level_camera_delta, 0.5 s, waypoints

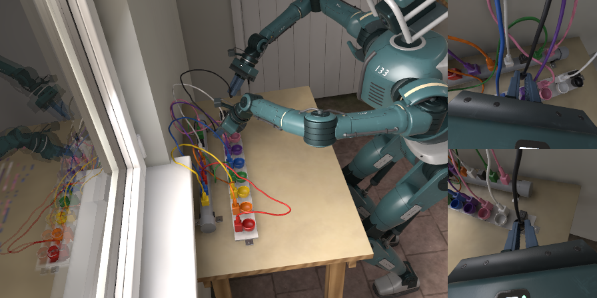R -91 1073 1514, -55 74 -40, -57 2 82, 12. L -142 1054 1252, -62 74 27, 39 -2 92, 12. Base. Camera 1182, -8 67 74, 99 11 0

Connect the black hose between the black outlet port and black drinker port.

R488521489499500505488 L467512515501500505488 B500500500
